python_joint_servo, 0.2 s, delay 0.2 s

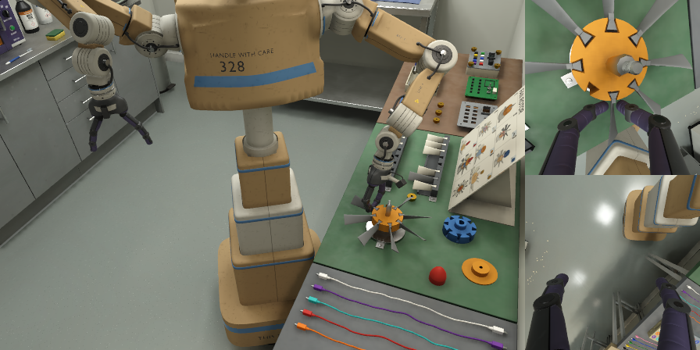R joints -15 131 20 133 -61 28 63, 272 -385 1167, 0 0 -100, 0 100 0, 126, tips 0 -74 146, 0 74 147. L joints 52 58 -94 103 -43 -23 -110, 309 312 843, 14 -18 -97, 59 -78 23, 10, tips 0 14 146, 0 -13 146. Torso joints 639. Base. Camera 1265 -62 1809, -77 4 -63, 11 99 -8
right.servo_j([-0.265, 2.287, 0.353, 2.318, -1.066, 0.486, 1.103])
right.gripper.move(0.126)
right.move_thumb(0.000, -0.074, 0.146)
right.move_index(0.000, 0.074, 0.147)
left.servo_j([0.915, 1.006, -1.640, 1.803, -0.757, -0.403, -1.925])
left.gripper.move(0.010)
left.move_thumb(0.000, 0.014, 0.146)
left.move_index(0.000, -0.013, 0.146)
torso.move(0.639)
base.move(0.000, 0.000, 0.000)

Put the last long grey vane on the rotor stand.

left.servo_j([0.948, 1.053, -1.623, 1.880, -0.812, -0.406, -1.879])
left.gripper.move(0.014)
left.move_thumb(0.000, 0.015, 0.146)
left.move_index(0.000, -0.015, 0.146)
